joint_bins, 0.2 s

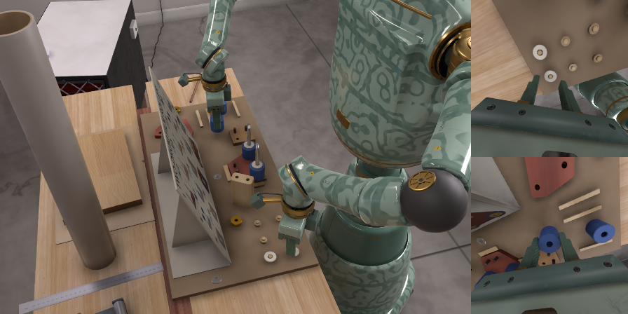R joints 82 50 -110 106 -128 76 -125, 403 -250 65, 0 0 -100, -26 -97 0, 38. L joints 86 46 -119 113 90 -73 54, 370 219 60, 1 1 -100, -65 -76 -1, 39. Torso joints 443. Base. Camera 679 791 959, -21 -68 -70, -94 33 -3

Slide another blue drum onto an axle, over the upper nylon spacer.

138 120 131 138 129 142 136 65 128 128 128 128 128 128 128 90 128 128 128 128
